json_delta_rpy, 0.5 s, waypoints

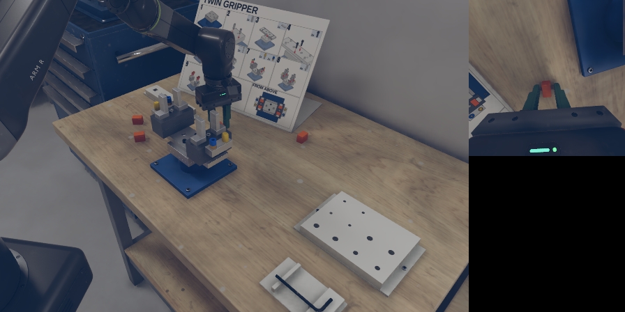R 654 -257 819, 0 0 -100, -62 78 0, 29. Base. Camera -166 -437 1386, 77 13 -63, 16 -99 -1

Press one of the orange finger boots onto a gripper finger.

{"arm": {"position": {"x": 0.4, "y": 0.3, "z": -1.8}, "rotation": {"roll": 0.0, "pitch": 0.0, "yaw": -0.1}, "grip": 0.00}}
